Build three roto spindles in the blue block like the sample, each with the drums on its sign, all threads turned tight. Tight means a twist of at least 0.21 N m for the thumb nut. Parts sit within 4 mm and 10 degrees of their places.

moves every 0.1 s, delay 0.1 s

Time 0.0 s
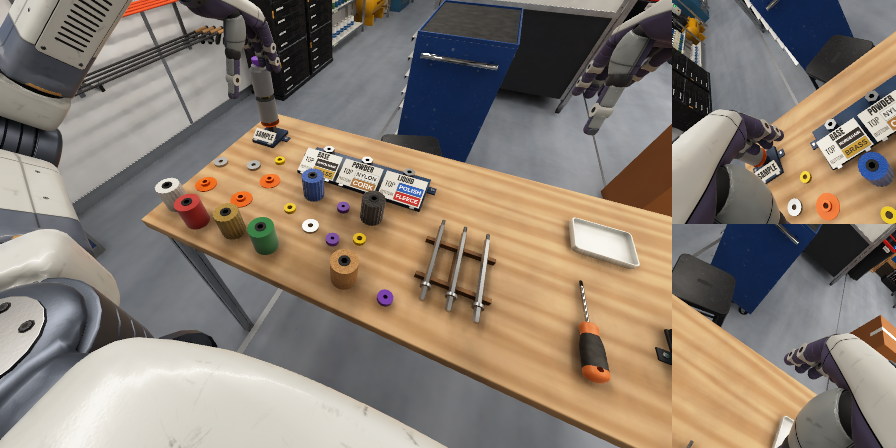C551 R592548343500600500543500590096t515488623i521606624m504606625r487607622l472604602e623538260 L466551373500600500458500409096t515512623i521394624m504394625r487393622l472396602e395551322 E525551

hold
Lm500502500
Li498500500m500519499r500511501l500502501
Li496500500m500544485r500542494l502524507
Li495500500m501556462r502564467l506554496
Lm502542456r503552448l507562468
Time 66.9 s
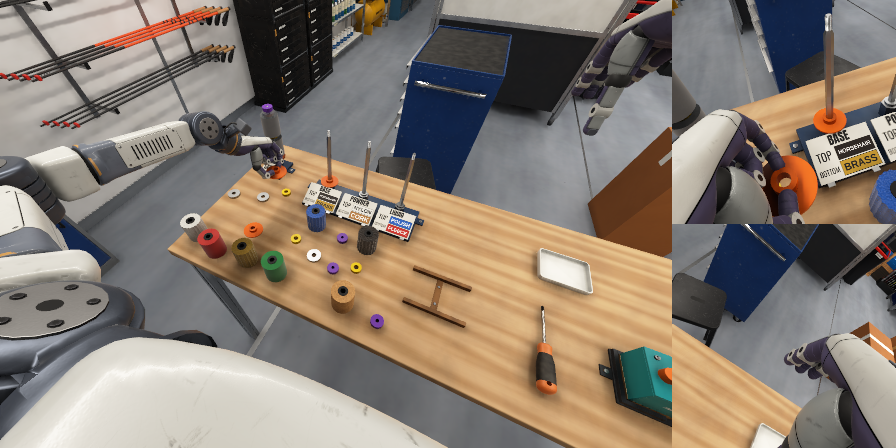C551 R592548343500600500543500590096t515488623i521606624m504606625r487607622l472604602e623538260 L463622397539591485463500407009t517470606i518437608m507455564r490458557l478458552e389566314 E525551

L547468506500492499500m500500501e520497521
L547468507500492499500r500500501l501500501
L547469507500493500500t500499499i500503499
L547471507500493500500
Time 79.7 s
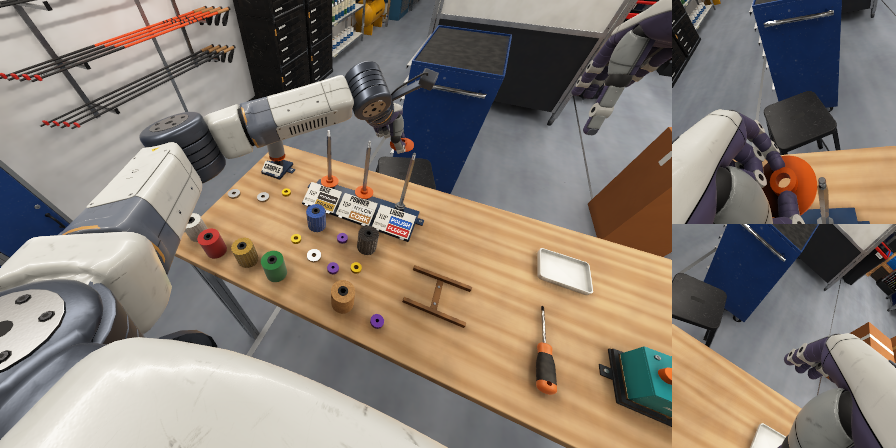C551 R592548343500600500543500590096t515488623i521606624m504606625r487607622l472604602e623538260 L542598391542591494487500401011t517472606i518437608m507455565r490458558l478459553e440566342 E525551

hold
L506502500
L513505499e512498502
L519507498
L520508498
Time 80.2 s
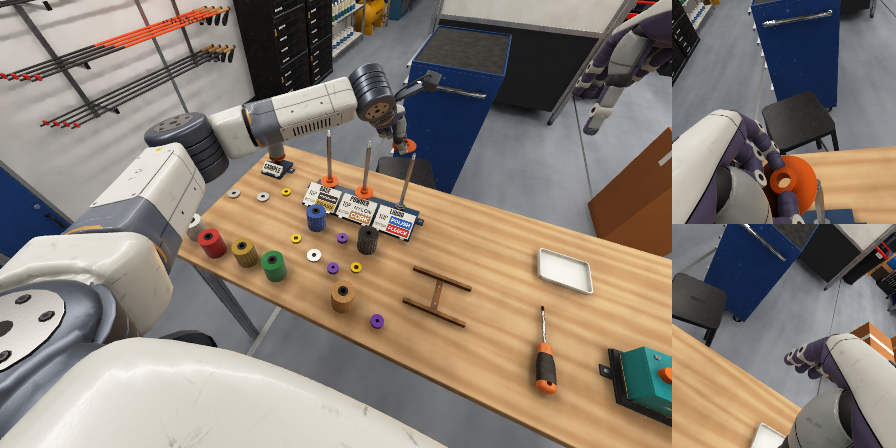C551 R592548343500600500543500590096t515488623i521606624m504606625r487607622l472604602e623538260 L545599391542591494487500401011t517472606i518437608m507455565r490458558l478459553e443566343 E525551

L516509498
L508509499
L502513500
L500520500t501499500
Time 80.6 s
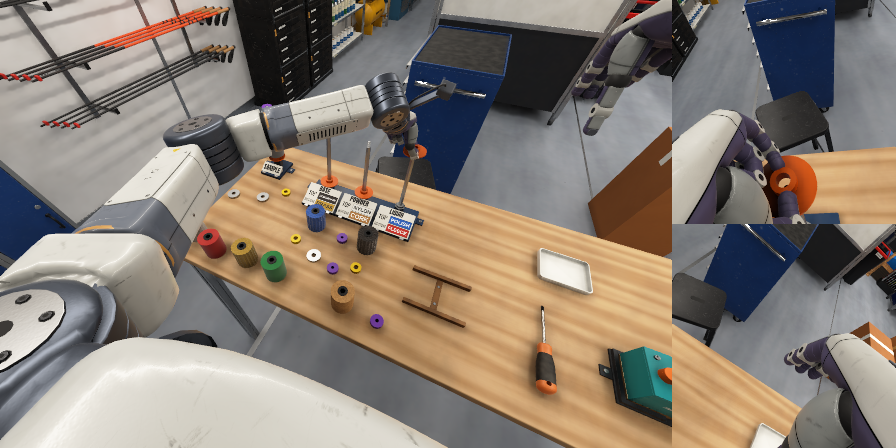C551 R592548343500600500543500590096t515488623i521606624m504606625r487607622l472604602e623538260 L551602391542591494487500401011t517472606i518437608m507455565r490458558l478459553e448568343 E525551

L500533500
L501544500
L501550500e503520495
L500552500e503520494
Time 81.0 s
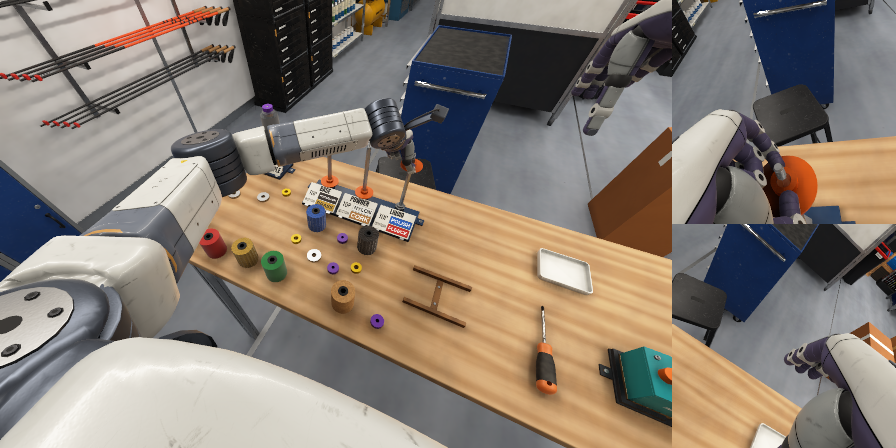C551 R592548343500600500543500590096t515488623i521606624m504606625r487607622l472604602e623538260 L551615391542591494487500401011t518472606i518437608m507455565r490458558l478459553e449574342 E525551

L499552500e504522493
L499550500e506523492
L500546500e507521492
L500539500e507517493
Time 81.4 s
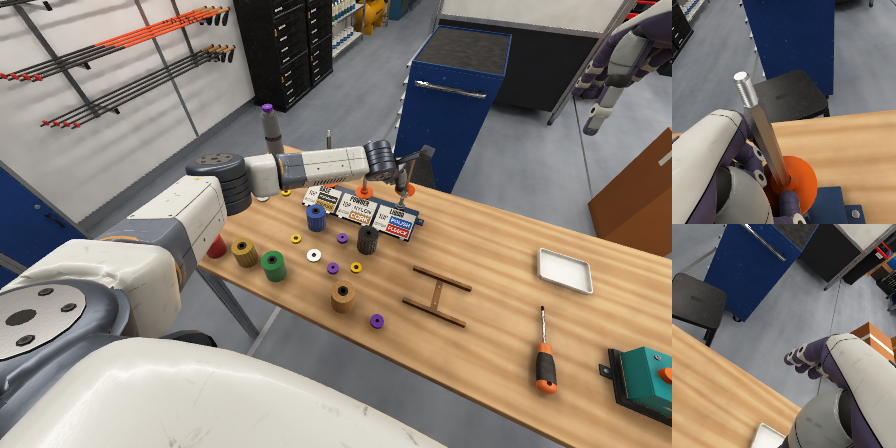C551 R592548343500600500543500590096t515488623i521606624m504606625r487607622l472604602e623538260 L551637391542591494487499401011t518472606i518437608m507455565r490458558l478459553e451583339 E525551

L500526500
L500513500
L500504500
hold
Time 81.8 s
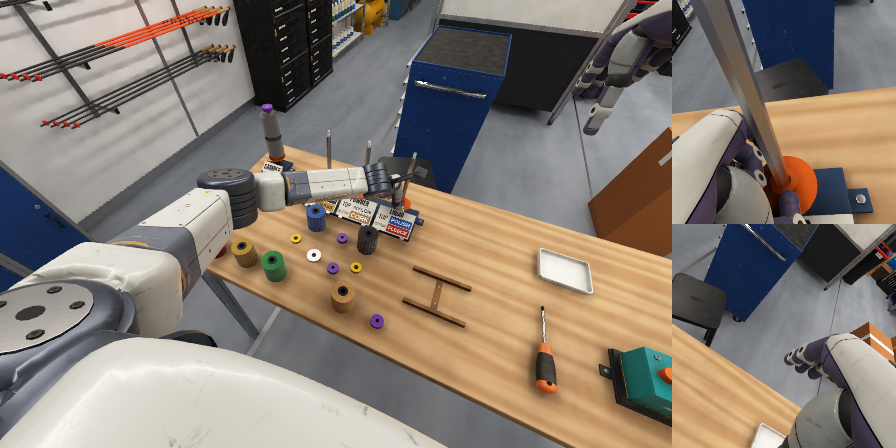C551 R592548343500600500543500590096t515488623i521606624m504606625r487607622l472604602e623538260 L551649391542591494487500401011t518472606i518437608m507455565r490458558l478459553e453588336 E525551

hold
hold
Lt500500499i500501500
Lt500501500i500499500
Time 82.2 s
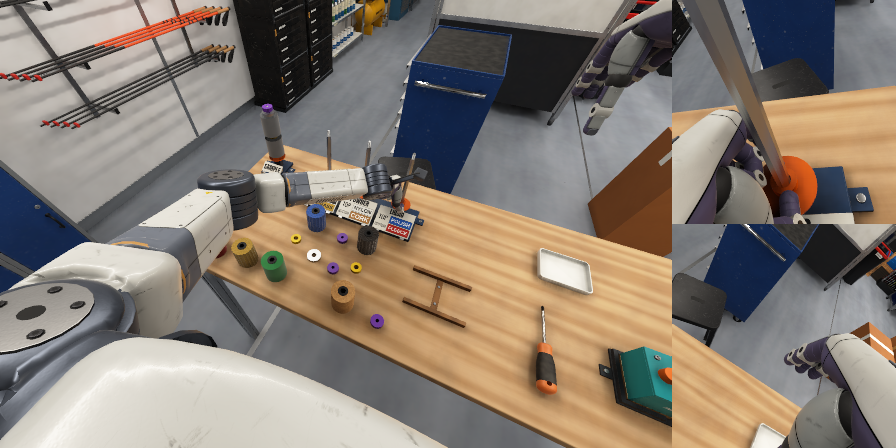C551 R592548343500600500543500590096t515488623i521606624m504606625r487607622l472604602e623538260 L551650390542591494487500401011t518472606i518437608m507455565r490458558l478459553e453589336 E525551

Lt500504501i500497500
Lt499506502i499495500
Lt499508501i499491500m500501504r500501503l500500502
Lt499504499i499493499m500500506r500502503
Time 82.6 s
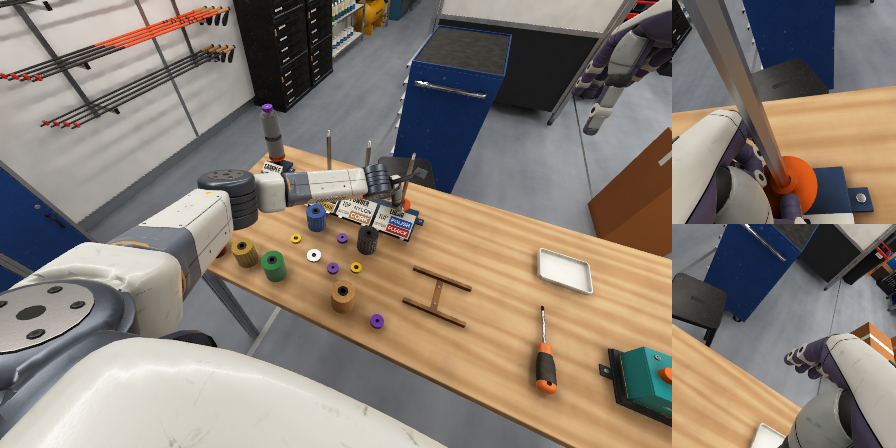C551 R592548343500600500543500590096t515488623i521606624m504606625r487607622l472604602e623538260 L551649390542591494487500401016t518475607i517434608m507455565r490458558l478459553e453589336 E525551

Lt499502499i500496500m500500506r500503504l501502503
Lm500500505r500501503l501502503
L499499500t499499500l501501504
L497497501t500499500r500500502l500500503
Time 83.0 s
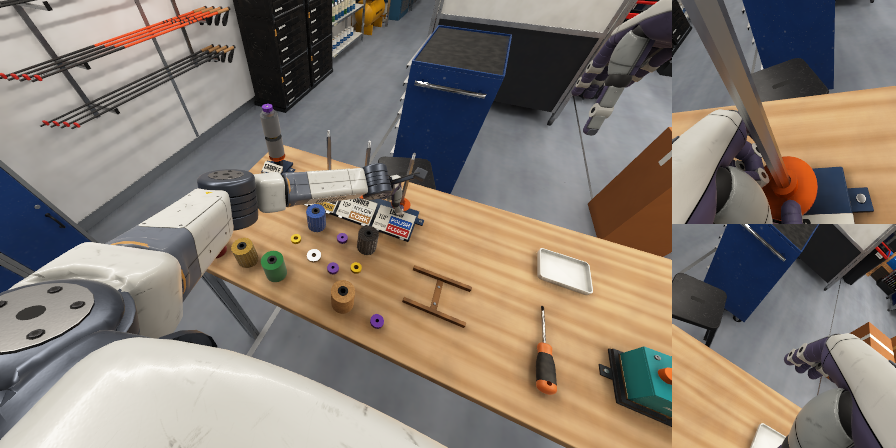C551 R592548343500600500543500590096t515488623i521606624m504606625r487607622l472604602e623538260 L551649391542591494487500401023t517479607i517428608m507456572r490461563l479461556e453589336 E525551

L490490502t500499500m500500501r500500502
L483483502
L483482502r500499501
L487487502r500499501
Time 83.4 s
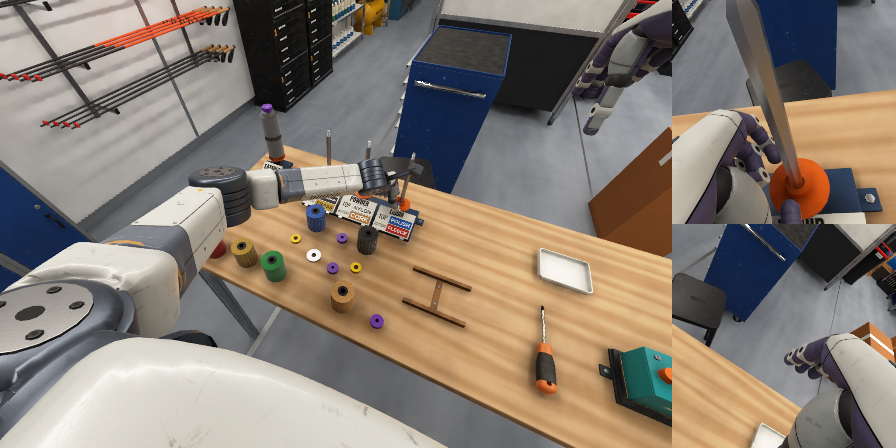C551 R592548343500600500543500590096t515488623i521606624m504606625r487607622l472604602e623538260 L547646391542591495487500401022t517479607i517427608m507456574r490461565l478461559e448587337 E525551

L494493501
L499498500
hold
hold
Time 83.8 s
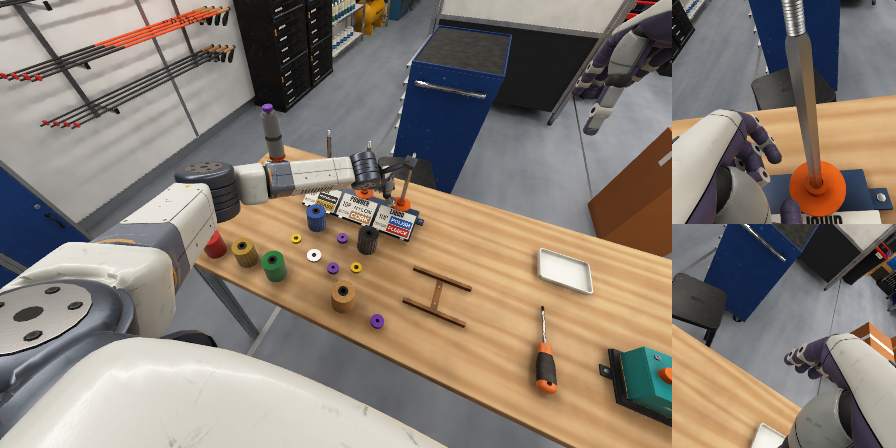C551 R592548343500600500543500590096t515488623i521606624m504606625r487607622l472604602e623538260 L544642391542591494487500401022t517478607i517427608m507456574r490460566l478461559e445585337 E525551

hold
Lt501502504i499497506
Lt501510513i497487514
Lt501522517i498475516
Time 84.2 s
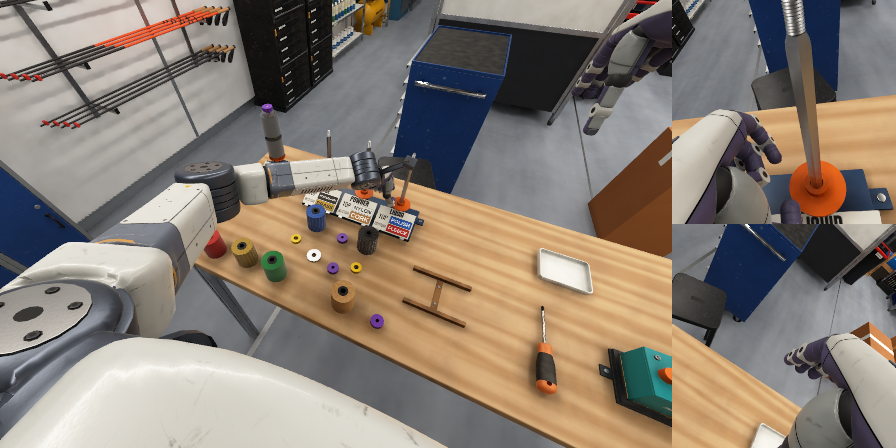C551 R592548343500600500543500590096t515488623i521606624m504606625r487607622l472604602e623538260 L544642391542591494487500401022t517479607i517427609m507456574r490460566l478461559e445585337 E525551

Lt500529512i499472509
Lt500524504i501482502
Lt498513500i501492499
hold
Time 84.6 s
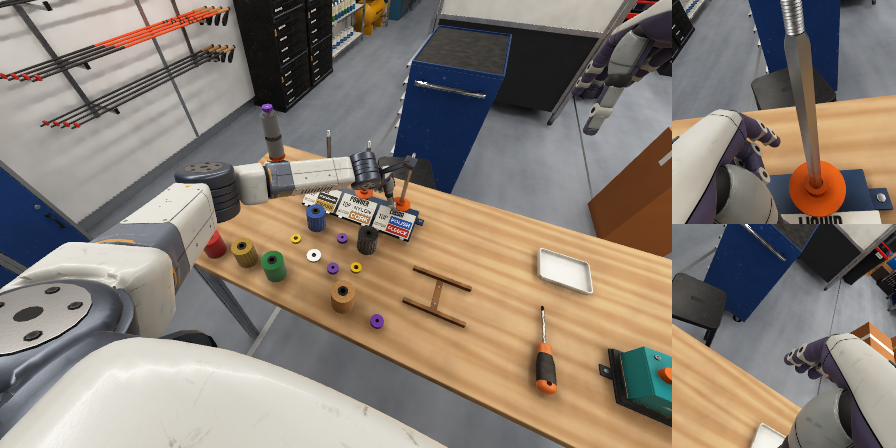C551 R592548343500600500543500590096t515488623i521606624m504606625r487607622l472604602e623538260 L544642391542591494487500401066t518507624i515396624m507456574r490460566l478461559e444585337 E525551

Lt498502500
L499500499t499490501i500505502
L496498494500502500500t499487501i500511502
L491494487500504500500t500486501i500515501
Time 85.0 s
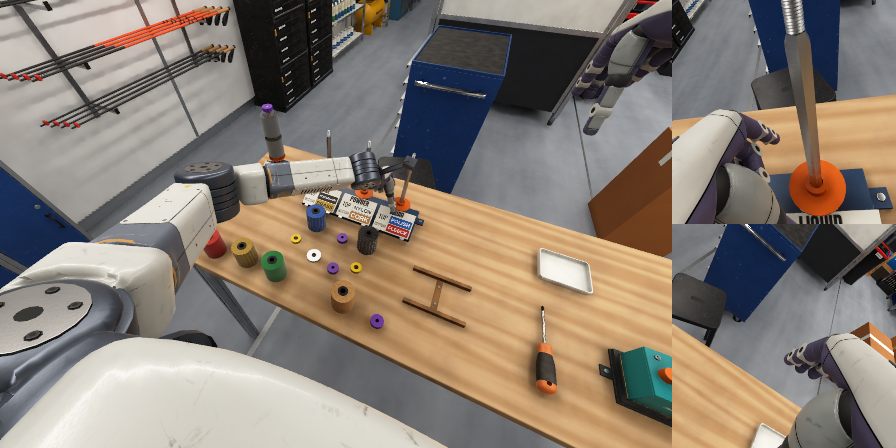C551 R592548343500600500543500590096t515488623i521606624m504606625r487607622l472604602e623538260 L544642391542591494487500401071t515511623i515395624m507456574r490460566l478461559e444585337 E525551

L483489475500508500500t500498501i500505501e471491499
L476485465500511500500t500504499i500501500e461487497
L473482459500514500500t500502499i500501500e457485494
L471482456500515500500t500499501i500508500m500500499r500500499e456485491
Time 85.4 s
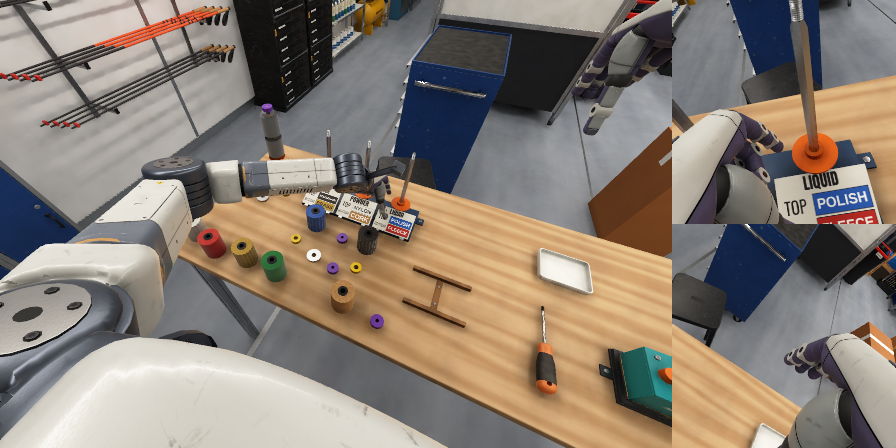C551 R592548343500600500543500590096t515488623i521606624m504606625r487607622l472604602e623538260 L536637379541591490475500403056t515502625i515406626m507456574r490460566l478461559e433582336 E525551

L471484455500515501500t500498499i500502499m500500501r500500501e458484489
L471487455499515501500i500501500r500500501e460484487
L471492454499515500500t500499499e463485485
L470498453500515500500t500497500i500506500m500500499r500500499
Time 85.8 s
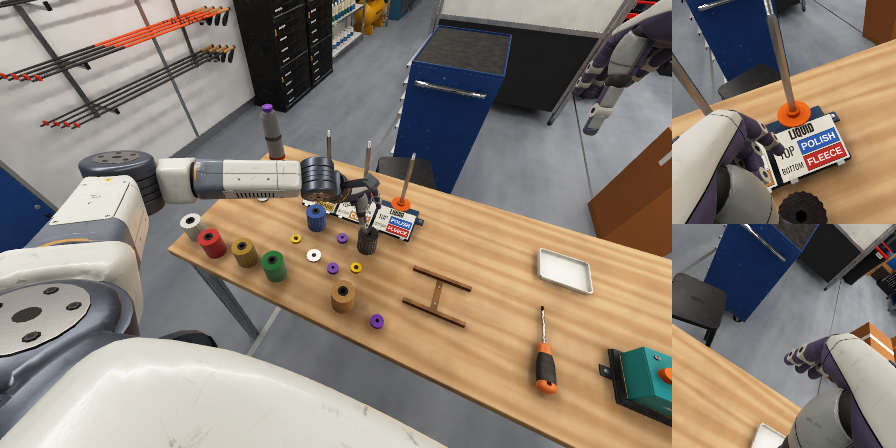C551 R592548343500600500543500590096t515488623i521606624m504606625r487607622l472604602e623538260 L523631360537591482454500411052t515500625i515410626m507456575r490460567l478461559e415576332 E525551

L469503453500515500500t500497500i500500499m499500500r500500499
L469504453499515500500t500495500i500503500m500500499
L470505453499515501500t500499500i500496500m500500501
L472505455500514501500
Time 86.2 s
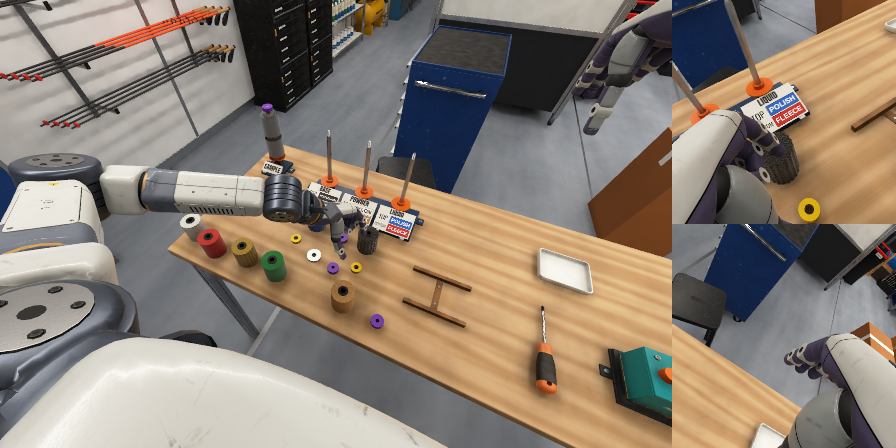C551 R592548343500600500543500590096t515488623i521606624m504606625r487607622l472604602e623538260 L510631340532591474437500423047t515496625i515413625m506456574r490460566l478461559e400571323 E525551

L477506461500512500500
L483507469500510500500
L491506482499506500500m500500499
L497505492
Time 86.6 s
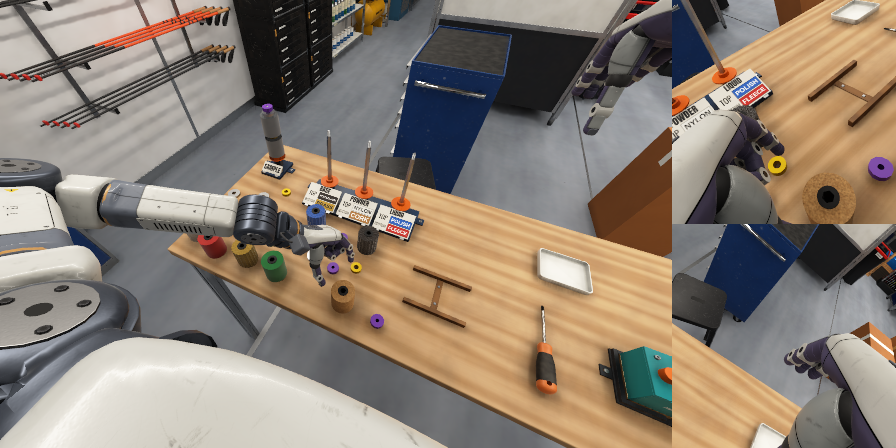C551 R592548343500600500543500590096t515488623i521606624m504606625r487607622l472604602e623538260 L501634325527592470425501434049t515497625i515410625m506456575r490460566l478461559e391567316 E525551

L501503498
hold
L500500500
hold
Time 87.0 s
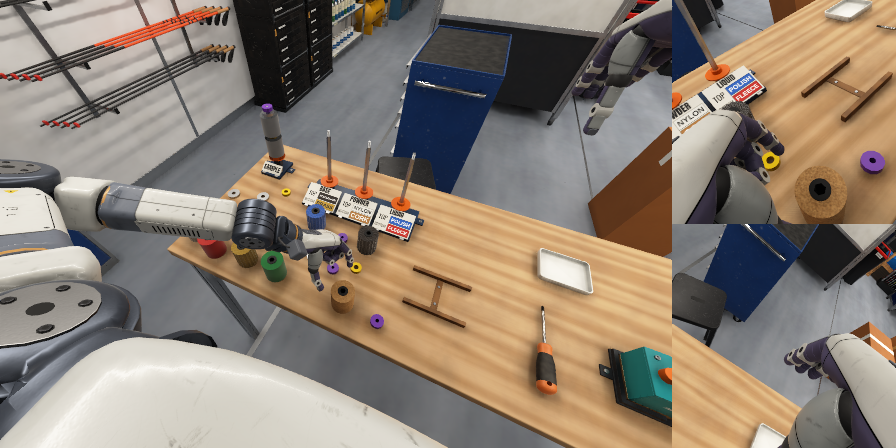C551 R592548343500600500543500590096t515488623i521606624m504606625r487607622l472604602e623538259 L501635323527591469424500434049t515497625i515410625m506456574r490460566l478461559e390567315 E525551

L500501499
L504508495
L508516491
L509522489e511514507
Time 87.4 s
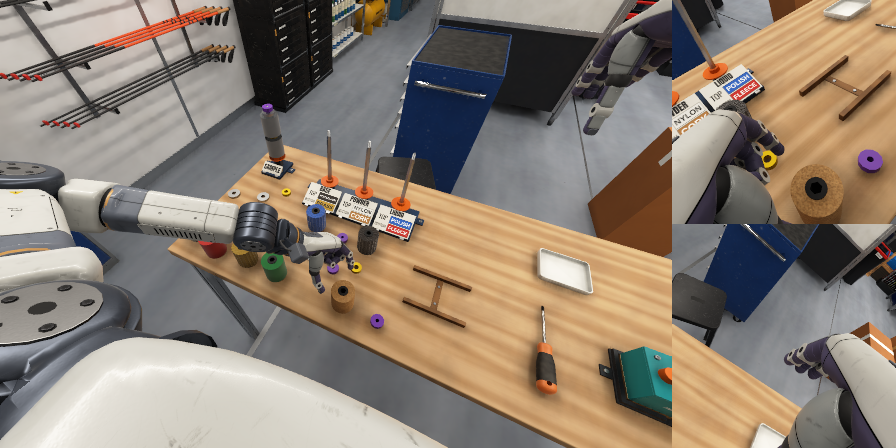C551 R592548343500600500543500590096t515488623i521606624m504606625r487607622l472604602e623538260 L502637322527591469424500435049t515497625i515410625m506456574r490460566l478461559e391568315 E525551

L508522490
L506517493
L504511495
L502505498
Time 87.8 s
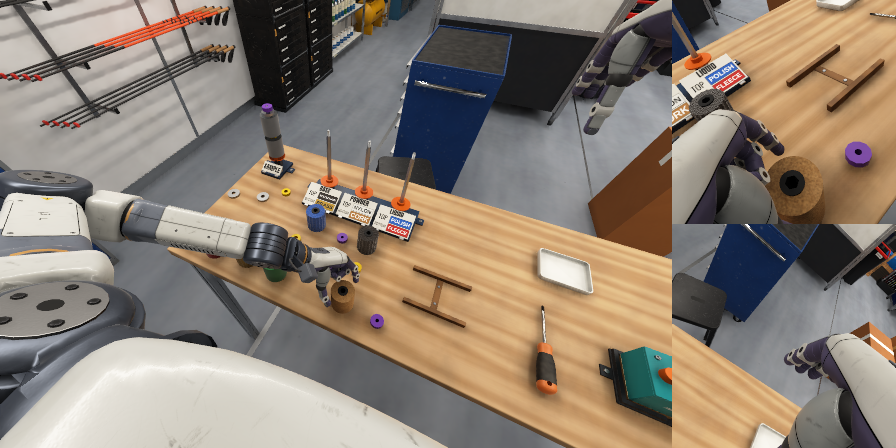C551 R592548343500600500543500590096t515488623i521606624m504606625r487607622l472604602e623538260 L505645318527591469424500434049t515497625i515410625m506456574r490460566l478461559e395574317 E525551

L500502499
hold
hold
Lt500497500i500505500
hold
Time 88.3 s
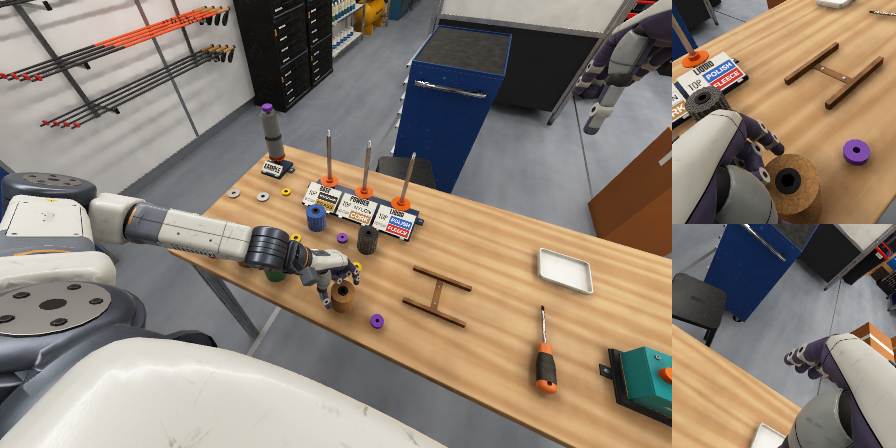C551 R592548343500600500543500590096t515488623i521606624m504606625r487607622l472604602e623538260 L505646318527591469424500434049t515497625i515410625m506456574r490460566l478461559e395575318 E525551

Lt500497500i500505500
Lt500497500i500505500
Lt500497500i500505500
Lt500497500i500505500
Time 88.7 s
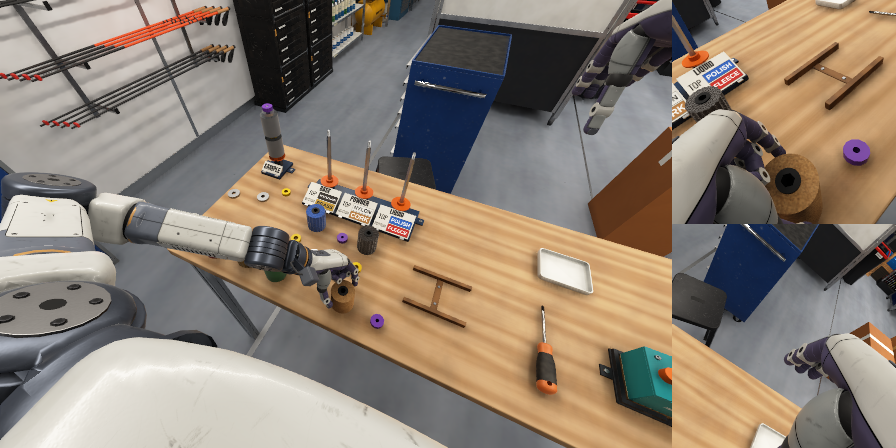C551 R592548343500600500543500590096t515488623i521606624m504606625r487607622l472604602e623538260 L505646318527591469424500434043t515494625i515416625m506456574r490460566l478461559e395575318 E525551

Lt500497500i500505500
Lt500497500i500505500
Lt500497500i500505500
Lt500497500i500502500
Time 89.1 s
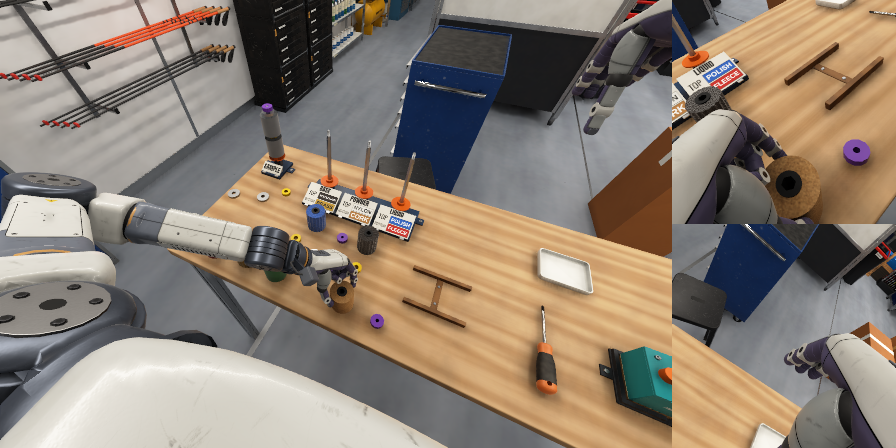C551 R592548343500600500543500590096t515488623i521606624m504606625r487607622l472604602e623538260 L505646318527591469424500434036t515490625i515422625m506456574r490460566l478461559e395575318 E525551

Li500504500
Lt500489499i501511498m500500498r500499498l500500498
Lt501483498i502518496m500500497r500500497l501500497
Lt501482498i502518496m500500497r500500497
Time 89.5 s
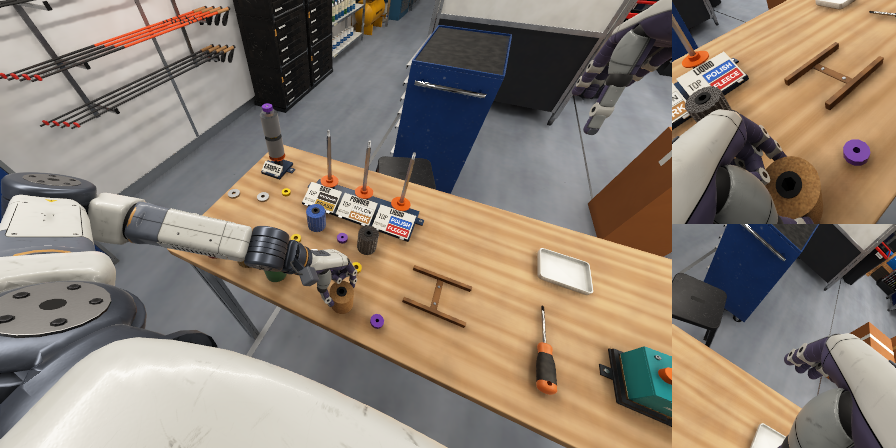C551 R592548343500600500543500590096t515488623i521606624m504606625r487607622l472604602e623538260 L505646318527591469424500434034t515489625i515424625m506456573r490459565l478461558e395575318 E525551

L500499500t501480497i502519496m500500497r500500497l501499497
L500496500m500500497r500500497
L501490502t501480497m500500497l500499498
L501480510501497500500i502519496m500500497r500500497l500500498
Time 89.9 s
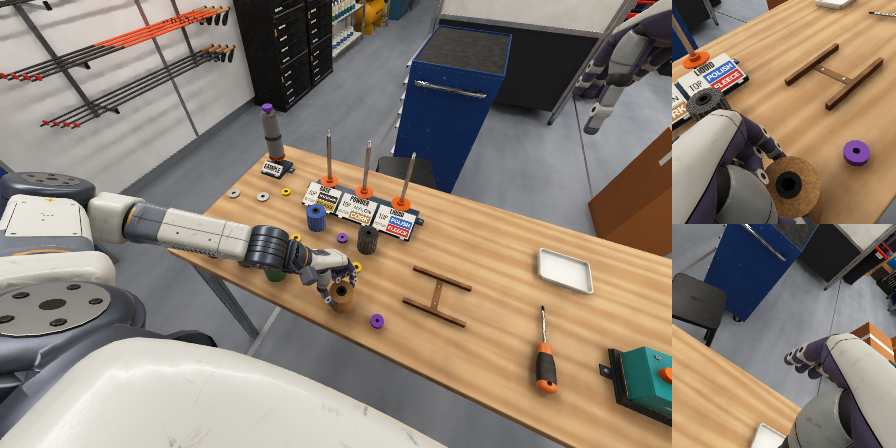C551 R592548343500600500543500590096t515488623i521606624m504606625r487607622l472604602e623538260 L505645318527591469424500434033t515488624i515425625m506456569r490460561l479460555e395575317 E525551

L501471520501492500500
L502467531500487500500m500500497r500499497l500499498
L503467541500483500500
L504467545500481500500m500500497r500499498l500499498
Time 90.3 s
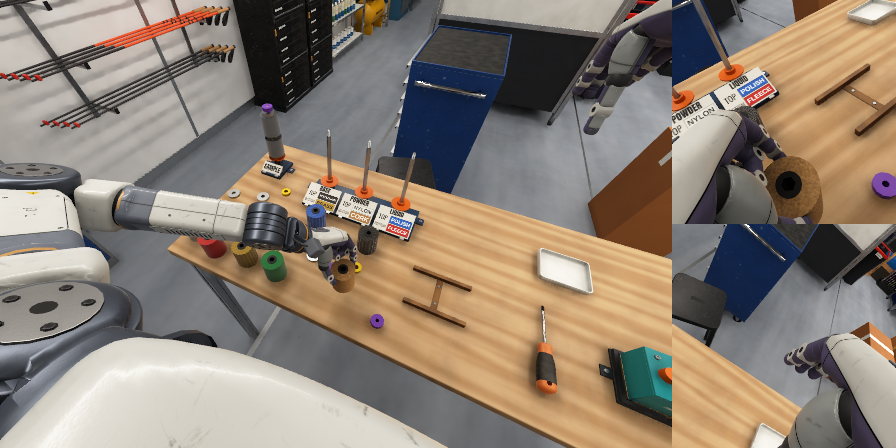C551 R592548343500600500543500590096t515488623i521606624m504606625r487607622l472604602e623538260 L506633328531591474434500424033t515488624i515425625m506456566r490459558l479459553e394571318 E525551

L504467545500481500500
L504466545500481500500
L504466545500481500500m500499499r499499499l500499500e512491513
L504467545500481500500
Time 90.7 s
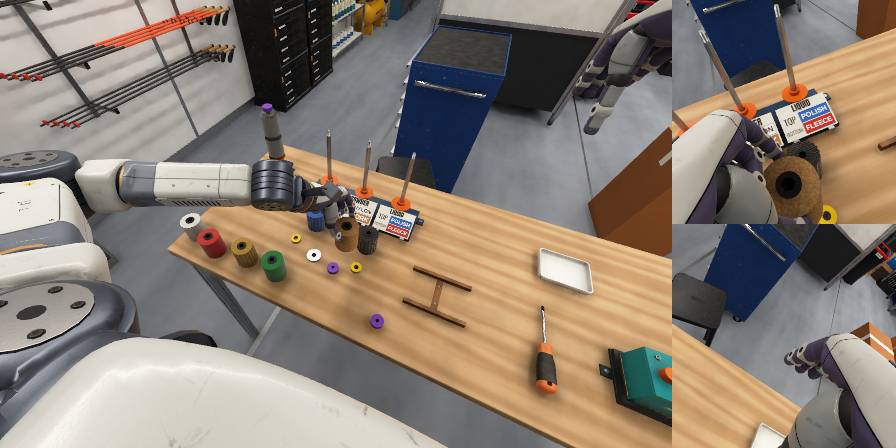C551 R592548343500600500543500590096t515488623i521606624m504606625r487607622l472604602e623538260 L508619348537591483458500409033t515488624i515425625m506456563r490459557l478459551e396568321 E525551

L504467546500481500500
L504466545500481500500
L504466545501481500500
L504467545501481500500
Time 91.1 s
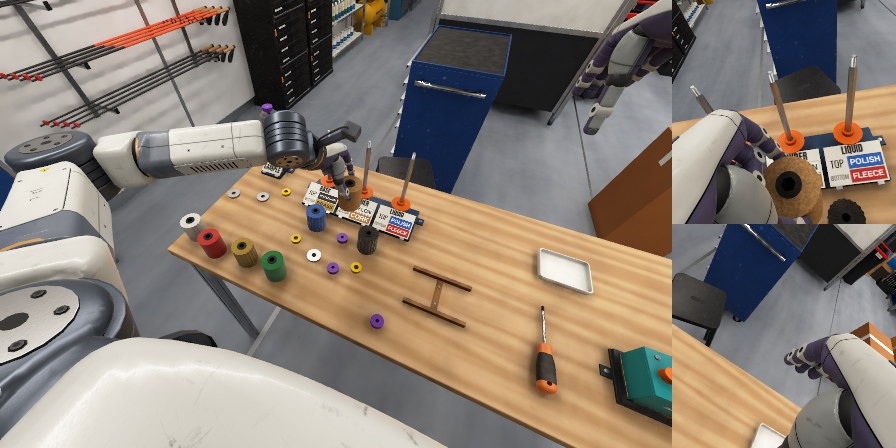C551 R592548343500600500543500590096t515488623i521606624m504606625r487607622l472604602e623538260 L509606365540591492481500402034t515488624i515425625m506455563r490458556l478458551e403565327 E525551

L505467545500481501500e526490518
L505466545500481501500e529488518
L505467544500481500500e531488517
L506471540501483500500e531489515
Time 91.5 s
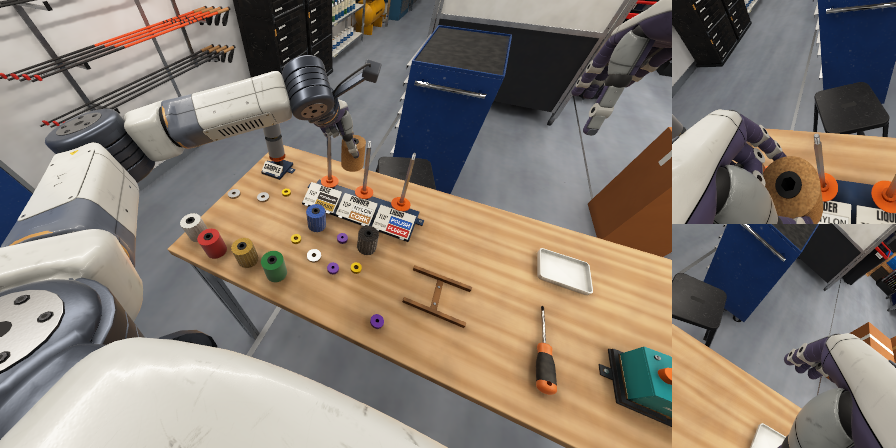C551 R592548343500600500543500590096t515488623i521606624m504606625r487607622l472604602e623538260 L511590388540591505513500401034t515488624i515425625m506455563r490458556l478458551e415562335 E525551

L507476534501486500500
L507485521501492500500
L506493509500497500500
L503498502500499500500
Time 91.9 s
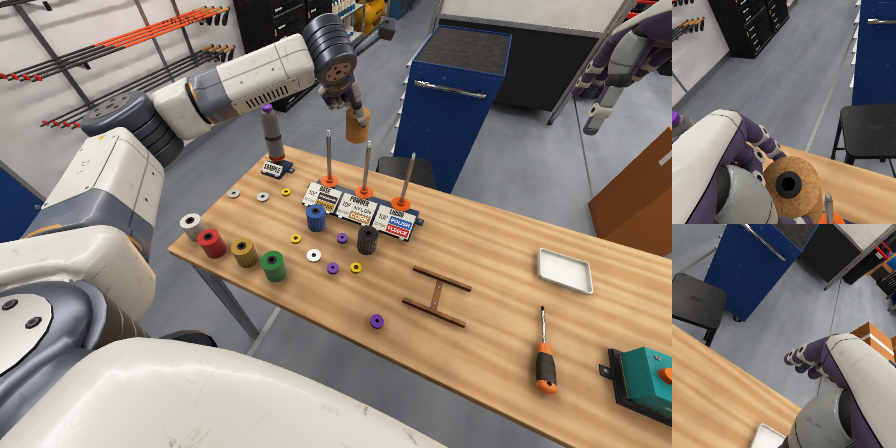C551 R592548343500600500543500590096t515488623i521606624m504606625r487607622l472604602e623538259 L514582399539591512529500404034t515488624i515425625m506455563r490458556l478458551e426558340 E525551

hold
hold
hold
L505502502501499500500
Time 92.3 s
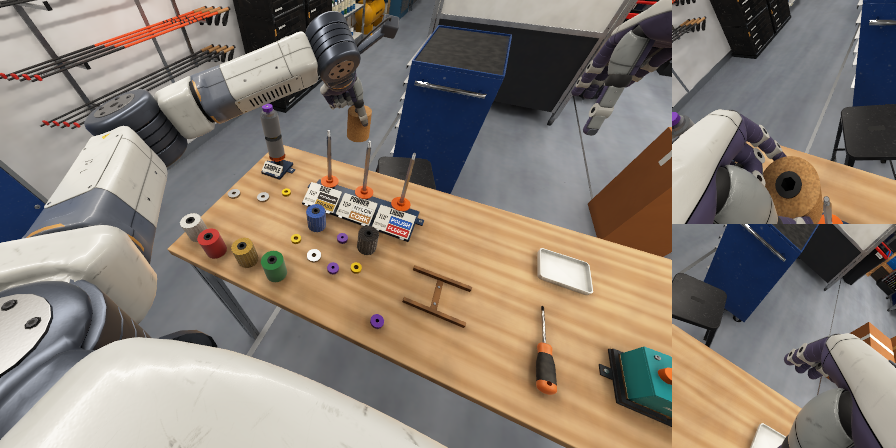C551 R592548343500600500543500590096t515488623i521606624m504606625r487607622l472604602e623538260 L515582400539591512530500405034t515488624i515425625m506455563r490458556l478458551e428558340 E525551

L510505504501498500500
L516508506500497500500
L519509508500497500500
L516509506500498500500
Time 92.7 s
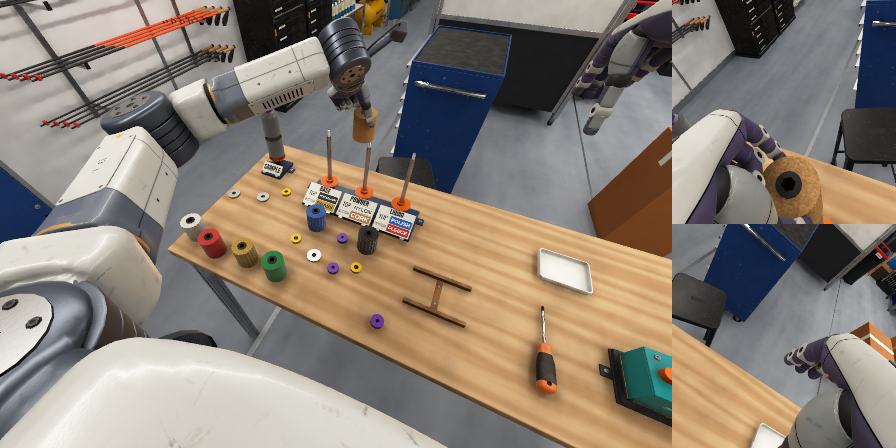C551 R592548343500600500543500590096t515488623i521606624m504606625r487607622l472604602e623538260 L518583402539591514532500405034t515488624i515425625m506455563r490458556l478458551e432558342 E525551

L509509504
L503510501
L500512500
L499514500
